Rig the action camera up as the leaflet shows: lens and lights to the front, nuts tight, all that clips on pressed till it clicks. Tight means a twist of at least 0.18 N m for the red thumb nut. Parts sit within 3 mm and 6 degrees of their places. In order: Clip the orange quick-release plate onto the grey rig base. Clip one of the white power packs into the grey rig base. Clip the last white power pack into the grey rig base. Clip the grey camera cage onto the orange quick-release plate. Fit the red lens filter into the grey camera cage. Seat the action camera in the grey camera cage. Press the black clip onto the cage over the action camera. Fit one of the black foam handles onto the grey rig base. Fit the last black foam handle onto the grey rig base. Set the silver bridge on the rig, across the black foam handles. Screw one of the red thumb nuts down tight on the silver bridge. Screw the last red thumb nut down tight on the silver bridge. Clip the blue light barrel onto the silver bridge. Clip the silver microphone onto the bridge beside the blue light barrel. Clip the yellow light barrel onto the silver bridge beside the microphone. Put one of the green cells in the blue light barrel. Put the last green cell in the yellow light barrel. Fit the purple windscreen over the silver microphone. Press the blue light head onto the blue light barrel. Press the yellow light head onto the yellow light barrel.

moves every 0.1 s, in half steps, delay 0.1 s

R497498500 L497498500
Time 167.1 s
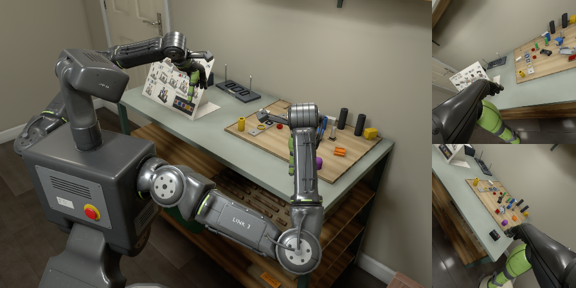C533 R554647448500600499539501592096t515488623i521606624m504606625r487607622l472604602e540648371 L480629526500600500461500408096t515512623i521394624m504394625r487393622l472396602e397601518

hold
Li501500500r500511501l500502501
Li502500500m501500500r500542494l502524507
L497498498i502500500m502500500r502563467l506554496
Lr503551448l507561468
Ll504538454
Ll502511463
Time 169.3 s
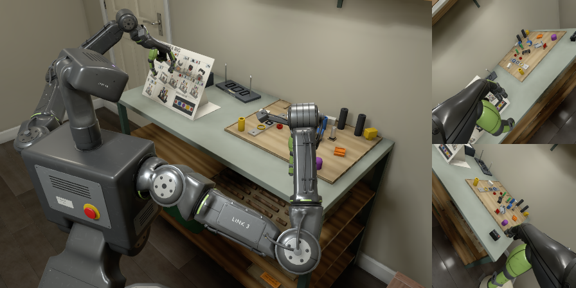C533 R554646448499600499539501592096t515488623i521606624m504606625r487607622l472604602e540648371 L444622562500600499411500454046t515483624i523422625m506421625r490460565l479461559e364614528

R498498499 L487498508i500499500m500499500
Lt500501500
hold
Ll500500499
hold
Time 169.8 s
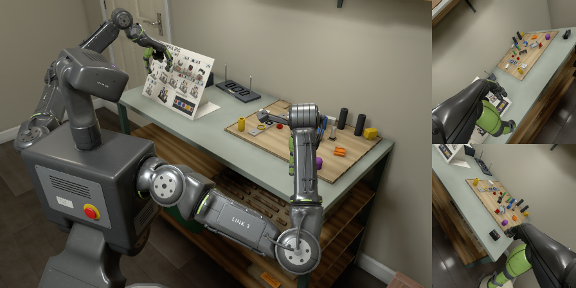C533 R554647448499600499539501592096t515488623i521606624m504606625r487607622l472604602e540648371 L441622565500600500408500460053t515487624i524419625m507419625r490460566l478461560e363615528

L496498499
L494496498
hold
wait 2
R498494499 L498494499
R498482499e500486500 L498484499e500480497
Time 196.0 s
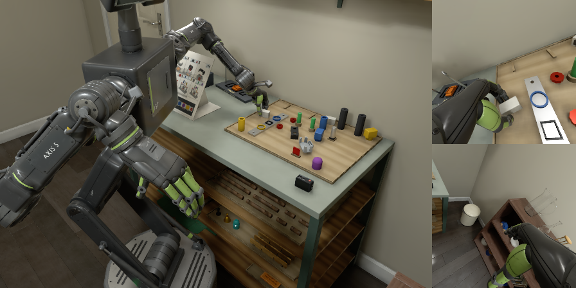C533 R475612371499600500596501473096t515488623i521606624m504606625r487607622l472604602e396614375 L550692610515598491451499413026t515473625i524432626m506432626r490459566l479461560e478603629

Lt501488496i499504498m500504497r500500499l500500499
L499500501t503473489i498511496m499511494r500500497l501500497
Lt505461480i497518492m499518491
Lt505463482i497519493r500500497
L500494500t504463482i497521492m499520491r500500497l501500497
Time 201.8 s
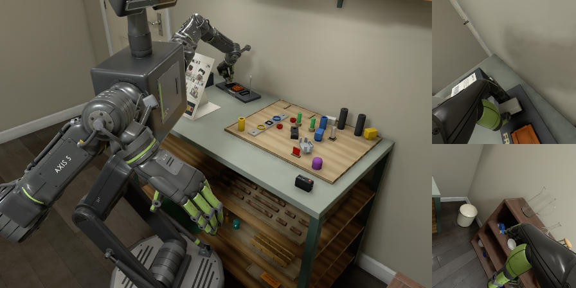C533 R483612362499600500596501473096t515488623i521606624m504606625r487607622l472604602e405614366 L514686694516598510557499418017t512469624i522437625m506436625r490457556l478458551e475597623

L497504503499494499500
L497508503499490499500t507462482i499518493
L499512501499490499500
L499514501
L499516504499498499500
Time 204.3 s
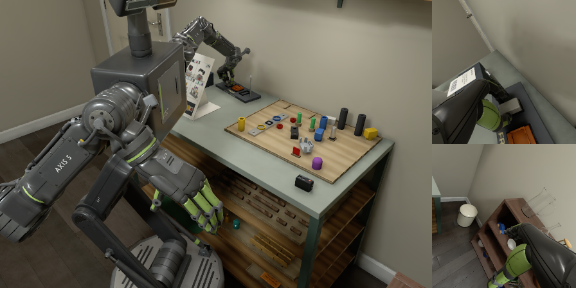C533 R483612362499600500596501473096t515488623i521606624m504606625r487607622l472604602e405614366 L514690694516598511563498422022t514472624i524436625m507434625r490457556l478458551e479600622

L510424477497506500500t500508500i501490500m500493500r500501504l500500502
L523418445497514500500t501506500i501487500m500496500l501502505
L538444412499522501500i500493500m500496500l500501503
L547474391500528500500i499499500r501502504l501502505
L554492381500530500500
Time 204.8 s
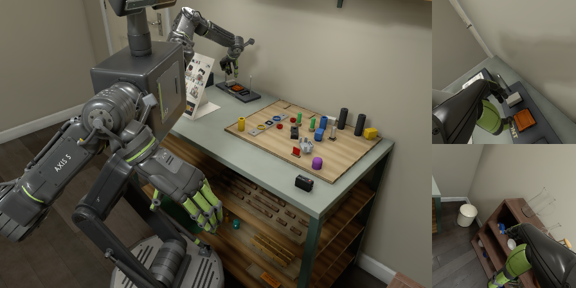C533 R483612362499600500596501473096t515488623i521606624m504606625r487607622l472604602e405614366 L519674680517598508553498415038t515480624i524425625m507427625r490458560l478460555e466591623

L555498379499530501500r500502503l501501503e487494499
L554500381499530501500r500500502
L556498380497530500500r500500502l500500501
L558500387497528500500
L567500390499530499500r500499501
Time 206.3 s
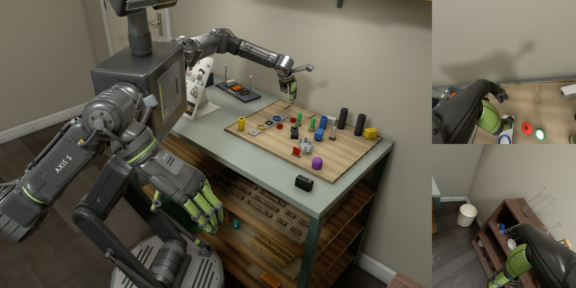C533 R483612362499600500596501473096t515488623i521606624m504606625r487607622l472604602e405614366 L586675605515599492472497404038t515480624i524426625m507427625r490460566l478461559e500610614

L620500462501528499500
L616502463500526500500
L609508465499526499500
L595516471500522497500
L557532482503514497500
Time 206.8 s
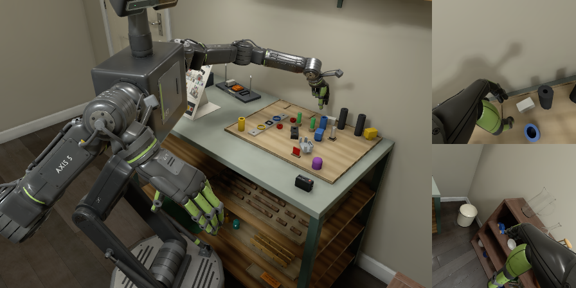C533 R483612362499600500596501473096t515488623i521606624m504606625r487607622l472604602e405614366 L618677594512598488449496414038t515480624i524426625m507427625r490460566l478461559e522616595

L520540494
L502528504
hold
hold
hold
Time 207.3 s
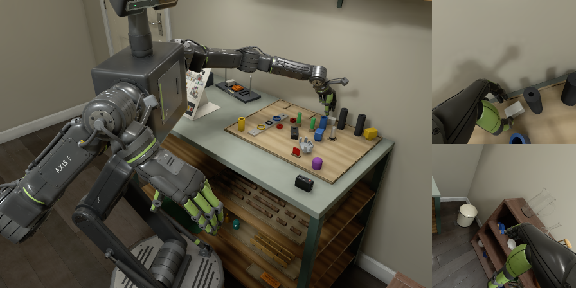C533 R483612362499600500596501473096t515488623i521606624m504606625r487607622l472604602e405615366 L623684592513598489445498416038t515480624i524426625m507427625r490460566l478461559e528621586

hold
hold
L496498502
hold
hold
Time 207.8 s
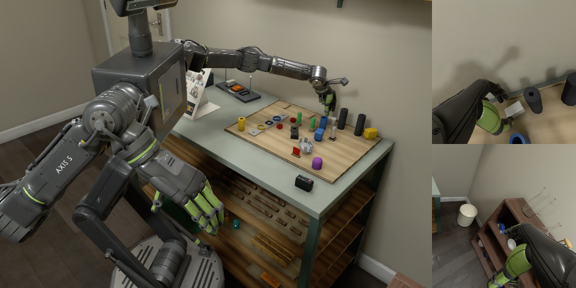C533 R483612362499600500596501473096t515488623i521606624m504606625r487607622l472604602e405614366 L623684593513598489445498416038t515480624i524426625m507427625r490460566l478461559e528621586

hold
hold
L499510499500496497500
L499522499501492496500
L499526499
L500524500
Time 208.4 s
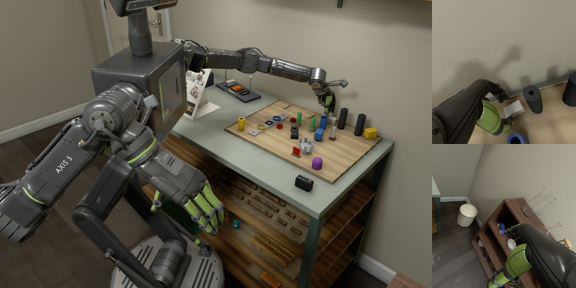C533 R483612362499600500596501473096t515488623i521606624m504606625r487607622l472604602e405614366 L623686592515598489448499415038t515480624i524426625m507427625r490460566l478461559e528622586

L499524501
L497520500t500495500i500505500m500505500
L496510502t500489500i500511500m500511500
L497502500t500489500i500511500m500511500
Lt500490500i500511500m500511500
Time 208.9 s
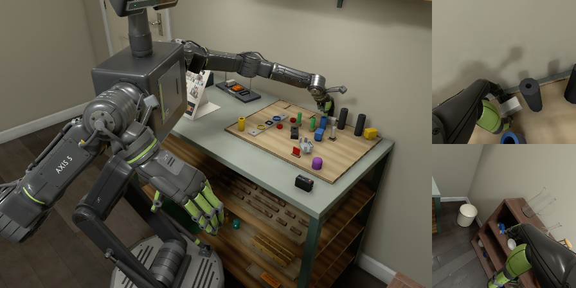C533 R483612362499600500596501473096t515488623i521606624m504606625r487607622l472604602e405614366 L623692592515598490448499414029t515476624i524431625m507432625r490460566l478461559e528625583

Lt500501500i500501500m499500500
Lt501486495i499506497m499505497r500500499l501500499
Lt503470488i498512495m499512494r500500497l501500497
Lt505461481i497518492m499517491
L499492501t505464483i497519493m499518491r500500497
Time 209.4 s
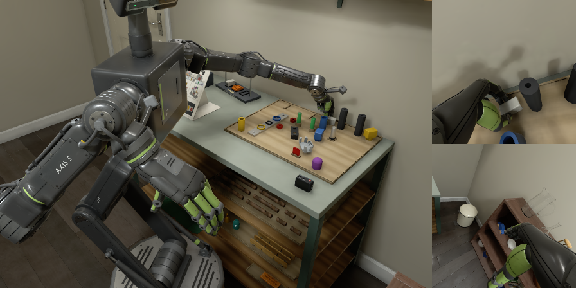C533 R483612362499600500596501473096t515488623i521606624m504606625r487607622l472604602e405614366 L623692592515598490448499414019t515470624i524436625m506437625r490460564l479461558e528625583

L496470504t505464483i497520492m499519491r500500497l501500498
L488446510500496500500l501499498
L456438536500484500500r500500497l500499498e468464561
L424442561499472499500r500500497l500500498e449462581
L405452579500466500500e434466583
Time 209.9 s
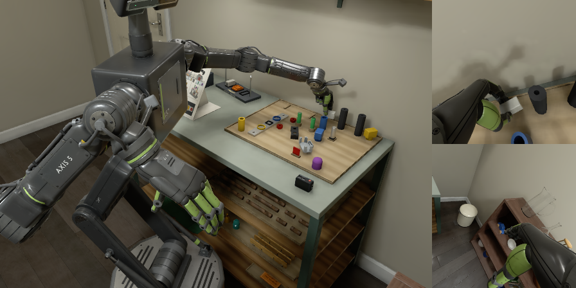C533 R483612362499600500596501473096t515488623i521606624m504606625r487607622l472604602e405614366 L619683595516598491453499412017t515469624i524437625m508437625r491460560l479460555e525620591

L400458582499464501500r499499498l500499498e432468573
L397462582499464501500e427468566
L398462580499464501500e427466558
L398460583499464501500r500499499l500499499
L400460582499464501500
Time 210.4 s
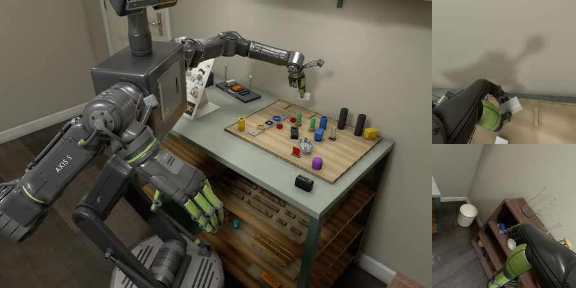C533 R483612362499600500596501473096t515488623i521606624m504606625r487607622l472604602e405614366 L593672617518598496484499401017t515469624i524437625m508437625r490459557l479459552e506611611

L397458582500464503500
L398460580500464503500r500499499
L398460580499462501500
L397460582499462501500
L400460582500464500500
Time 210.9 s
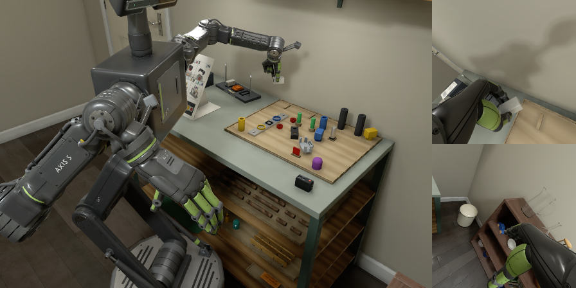C533 R483612362499600500596501473096t515488623i521606624m504606625r487607622l472604602e405614366 L566661640518598502518499402017t515469624i524437625m508437625r490458556l478458551e486601620

L401460580500464500500e435472511
L401468577499462501500e444484508
L407484574499462501500
L426518559501472501500
L451550541501484501500
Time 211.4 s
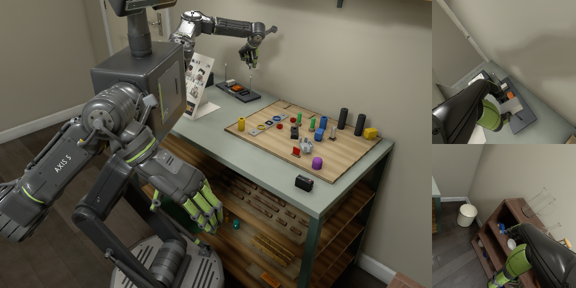C533 R483612362499600500596501473096t515488623i521606624m504606625r487607622l472604602e405614366 L536654663516598508554498416017t515469624i524437625m508437625r490458556l478458551e468593623

L475572521
L490582507
L500586500
L501582499
L501570499
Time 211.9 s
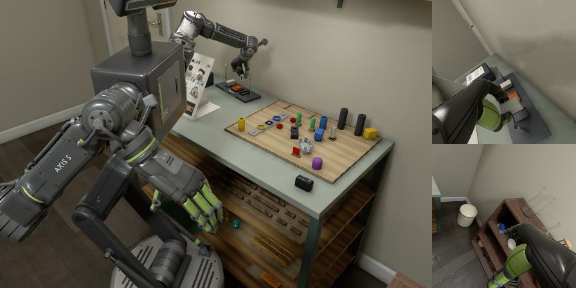C533 R483612362499600500596501473096t515488623i521606624m504606625r487607622l472604602e405614366 L531673668515598509557499418017t515469624i524437625m508437625r490458556l478458551e471595623

L500556497
L500530497
hold
hold
hold
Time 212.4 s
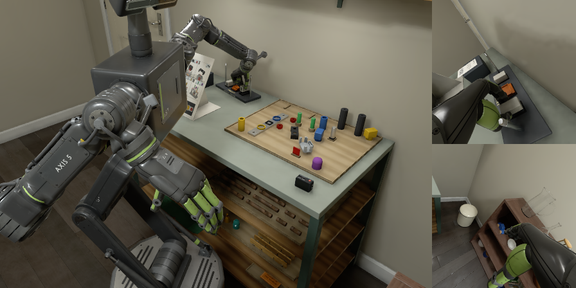C533 R483612362499600500596501473096t515488623i521606624m504606625r487607622l472604602e405614366 L531686668515598509557499418017t515469624i524437625m508437625r490458556l478458551e477598622

Lt506464483m497520491r500499500
hold
L501498499
L503498497
Lt504463482m501517491
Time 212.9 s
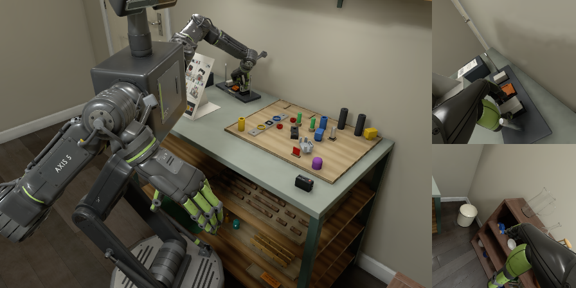C533 R483612362499600500596501473096t515488623i521606624m504606625r487607622l472604602e405614366 L531686667515598509557499418017t517470624i523437625m504439625r490457556l478458551e477598622

hold
hold
L500500500501506501500
L500502500503510500500
L499502499503512500500
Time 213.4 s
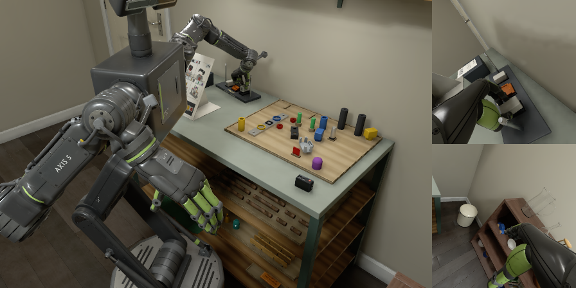C533 R483612362499600500596501473096t515488623i521606624m504606625r487607622l472604602e405614366 L532686667515598509555499416017t517470624i523437625m504439625r490457556l478458551e477598622

L499504499503512500500t503463482
L500506500503508500500
L500510500
L501512499500502500500
L501510499t502463482
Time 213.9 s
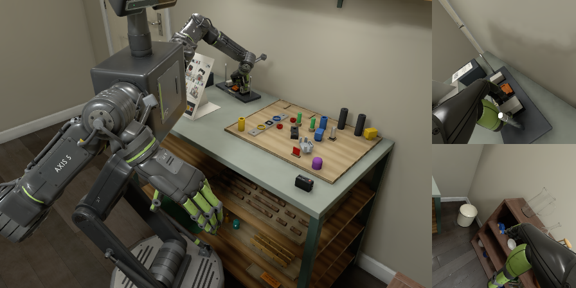C533 R483612362499600500596501473096t515488623i521606624m504606625r487607622l472604602e405614366 L531688668516598510549501413017t516470624i523437625m504438625r490457556l478458551e477597622

L499506499
hold
hold
hold
L501498499
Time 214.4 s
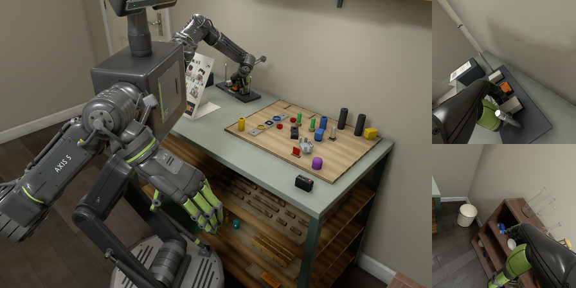C533 R483612362499600500596501473096t515488623i521606624m504606625r487607622l472604602e405614366 L531690668516598510549501413017t515470624i523437625m504438625r490457556l478458551e477598622

L501502499
L501508499
L501514499t502463483m501518491
L501518499
L501520499
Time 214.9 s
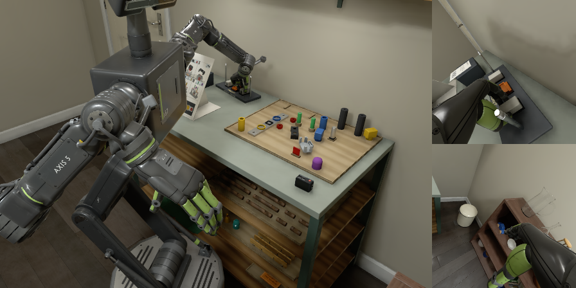C533 R483612362499600500596501473096t515488623i521606624m504606625r487607622l472604602e405614366 L531690667516598510549501413017t515470624i523437625m505438625r490457556l478458551e478598622

L503524500
hold
Lt504463482m498517492
hold
hold
L504508498t501480493i499510497m500509496
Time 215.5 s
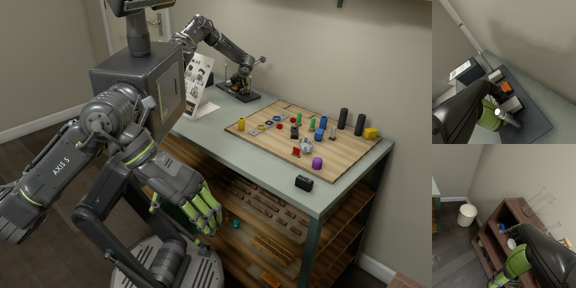C533 R482612361499600501596501473096t515488623i521606624m504606625r487607622l472604602e405614366 L531691667517598510549501413017t516470624i524437625m506438624r490457556l478458551e478598622

L504496498t500500501i500500501m501500500
L503496500t500502500i500498500m501498500
L503492500t500504500i500496500m500496500
L503470497t500508499i500491499m500491500r500501502l500501501
L501442499t499508500i500491500m500491500r500500504l500502504
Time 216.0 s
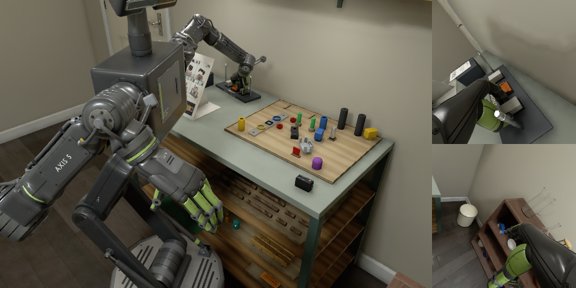C533 R483612362499600500596501473096t515488623i521606624m504606625r487607622l472604602e405614366 L531690668516598509549501413023t516473624i524434625m507436625r490457556l478458551e477598622

L499408499t499505500i500495500m500494500r500501504l500501503
L501382499t499501500l501501505
L512372490t500499500r500503504l501501504
L527382476500506500500t500506500i500494500m499493500r500502504l501501504
L545420463500534503500t500518500i500482500m499482500r500501504l500500502
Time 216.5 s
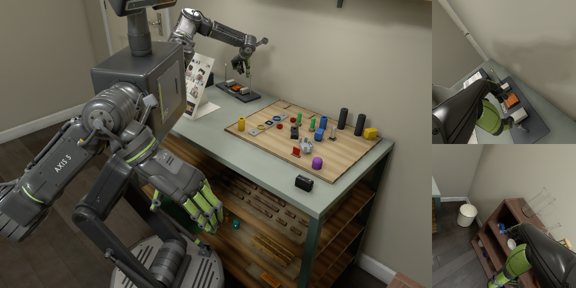C533 R483612362499600500596501473096t515488623i521606624m504606625r487607622l472604602e405614366 L533664667516598510548501412038t515480624i524427625m507427625r490459561l479461557e468591623

L559458451500562506500t500523500i500478500m500477500l500500501e483500501
L571486441502576504500t500518500i500483500r500500502l500500501
L582504432502578504500m500491500
L586514427502578504500
L588514426500578503500
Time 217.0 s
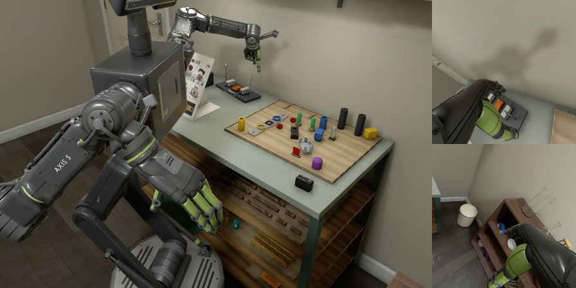C533 R483612362499600500596501473096t515488623i521606624m504606625r487607622l472604602e405614366 L549654653516599502497502400085t515504624i524403625m506403625r490460566l479461560e466591623

L585514426500576503500
L582514423500576503500
L576514418499578504500
L569514417502576504500
L562514416500576503500
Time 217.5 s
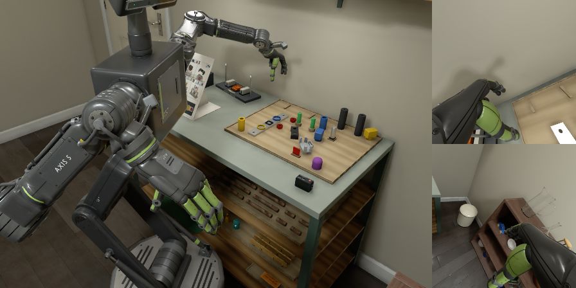C533 R483612362499600500596501473096t515488623i521606624m504606625r487607622l472604602e405614366 L571658632509599492431501428087t515504624i524403625m506402625r490460566l479461560e474595623

L555514412500576503500
L547512408501578501500
L539512405503578500500
L530512403503576497500
L523512399503576497500
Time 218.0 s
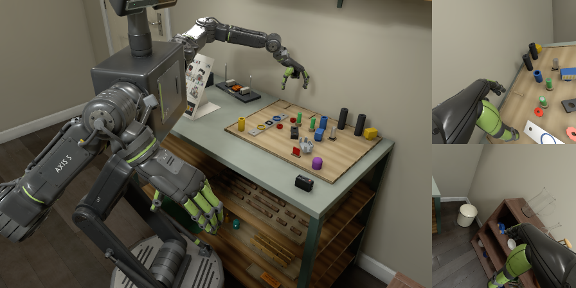C533 R483612362499600500596501473096t515488623i521606624m504606625r487607622l472604602e405614366 L585662607500600491400499492087t515504624i524403625m506402625r490460566l479461560e487601620

L516512395503578497500
L509514394503578497500
L503514391501576496500
L497512388501576496500
L493512387503578497500e562524459
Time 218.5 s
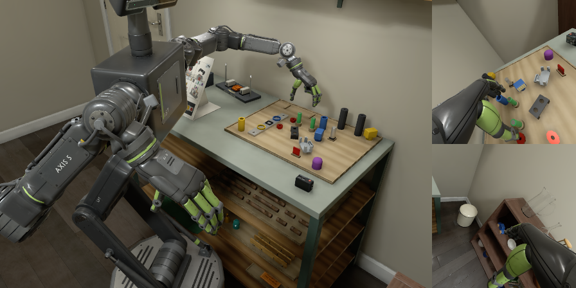C533 R483612362499600500596501473096t515488623i521606624m504606625r487607622l472604602e405614366 L589665578497600494421502561087t515504624i524403625m506402625r490460566l479461560e500608614

L493512387503576497500e568522451
L494510386503576497500
L493514390503574497500
L492528408503562497500
L493544431501548499500
